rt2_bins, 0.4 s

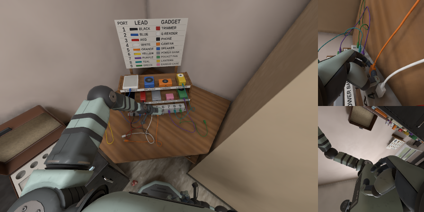R 151 -53 982, 33 26 91, -35 93 -14, 14, tips 15 21 91, 14 58 92, 6 36 62, -9 34 55. L 610 96 833, 46 8 -89, -19 98 -1, 5, tips 14 -28 90, 15 -52 91, 6 -38 53, -8 -36 47. Base. Head 9 50. Camera 129 11 1512, 63 10 -77, 15 -99 0

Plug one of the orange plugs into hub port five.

0 128 128 128 128 128 128 211 128 128 128 128 128 128 128 128 128 128 128 128 131 128 128 128 128 128 255 128 128 128 128 128 128 128 128 128 128 128 128 128 128 128 128 128
